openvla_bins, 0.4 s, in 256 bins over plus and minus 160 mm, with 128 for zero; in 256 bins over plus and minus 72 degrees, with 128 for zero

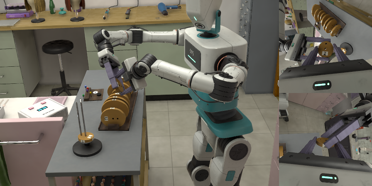R -91 -24 1608, 32 89 -32, -34 -21 -92, 75. L -84 -35 1608, -45 29 84, 39 92 -11, 66. Base. Camera 994, -6 -89 -45

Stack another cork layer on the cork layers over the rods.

128 128 128 128 128 128 192 128 128 128 128 128 128 108 128 128 128
